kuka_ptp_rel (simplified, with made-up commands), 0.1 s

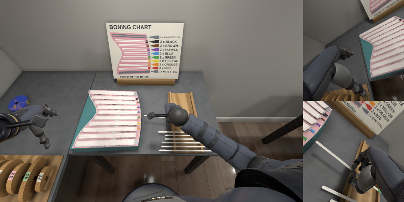R joints 9 29 -38 113 -2 -78 57, 468 -177 819, 1 1 -100, 98 -22 1, 0, tips 17 36 106, 19 54 108, 7 44 70, -10 41 63, -21 39 56. L joints 8 37 1 144 34 -107 30, 401 268 1034, 0 0 -100, -100 0 0, 96, tips 15 12 123, 21 -106 124, 4 -106 125, -13 -107 122, -28 -104 102. Torso joints 766. Base. Head -13 53. Camera 122 -16 1469, 58 -13 -80, -22 -98 0

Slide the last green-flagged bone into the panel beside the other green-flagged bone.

R: PTP_REL {A1 0.40, A2 0.19, A3 -0.25, A4 -0.15, A5 0.73, A6 0.16, A7 -0.86}
L: PTP_REL {A1 0.05, A2 -0.01, A3 -0.06, A4 0.00, A5 -0.03, A6 -0.03, A7 0.02}
